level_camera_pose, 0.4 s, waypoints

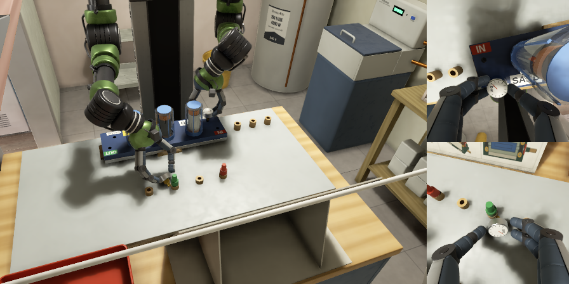R -107 678 635, 42 80 -44, -72 0 -69, 41, tips 0 -29 145, 12 29 146, -12 29 146. L 15 635 878, 2 100 -1, -100 2 -5, 27, tips 0 23 145, 12 -21 146, -12 -21 146. Base. Camera 722, 3 66 75, 100 -5 0
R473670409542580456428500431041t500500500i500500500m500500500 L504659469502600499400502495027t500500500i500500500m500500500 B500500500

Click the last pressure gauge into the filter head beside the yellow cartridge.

R474671408542579456427500432043t500498501i500501500m500501500 L504661470502600499400501495013t500485495i500513496m500513496
